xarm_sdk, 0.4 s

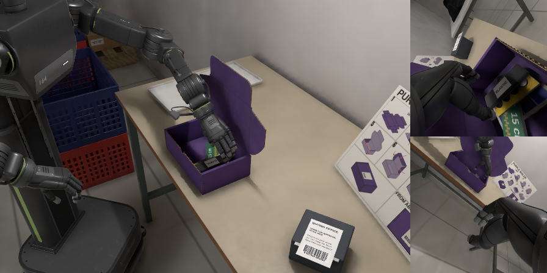R 360 -361 148, 7 6 -100, 76 64 9, 26, tips 13 20 104, 18 59 106, 4 58 105, -11 59 102, -23 61 92. L 647 -21 80, 20 14 -97, -71 71 -4, 71, tips 13 2 105, 18 -81 105, 3 -81 105, -11 -82 102, -24 -82 89. Base. Camera 882 -871 802, -25 76 -60, 96 29 -3
right.set_servo_cartesian([359.5, -361.2, 148.2, 174.7, 0.3, 129.9])
right.set_gripper_position(277)
right.move_thumb(12.9, 19.8, 104.0)
right.move_index(17.7, 59.0, 105.7)
right.move_middle(3.7, 58.5, 105.2)
right.move_ring(-10.8, 59.3, 102.2)
right.move_little(-22.5, 60.9, 91.9)
left.set_servo_cartesian([647.1, -21.0, 79.5, -177.4, 14.1, -134.3])
left.set_gripper_position(745)
left.move_thumb(12.8, 2.1, 104.6)
left.move_index(17.5, -81.3, 105.2)
left.move_middle(3.2, -81.0, 104.9)
left.move_ring(-10.8, -81.8, 102.4)
left.move_little(-23.6, -81.7, 89.1)
base.move(0.0, 0.0, 0.0)

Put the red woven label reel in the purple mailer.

right.set_servo_cartesian([359.1, -360.8, 148.6, 174.7, 0.4, 129.9])
right.set_gripper_position(275)
right.move_thumb(12.9, 20.4, 104.0)
right.move_index(17.7, 58.5, 105.2)
right.move_middle(3.7, 58.0, 105.1)
right.move_ring(-10.8, 59.4, 102.1)
right.move_little(-22.6, 60.2, 91.9)
left.set_servo_cartesian([577.5, 22.5, 152.8, -177.6, 13.5, -132.6])
left.set_gripper_position(747)
left.move_thumb(12.7, 2.7, 104.6)
left.move_index(17.5, -81.5, 105.3)
left.move_ring(-10.8, -81.6, 102.0)
left.move_little(-23.6, -81.9, 89.5)
base.move(0.0, 0.1, 0.0)
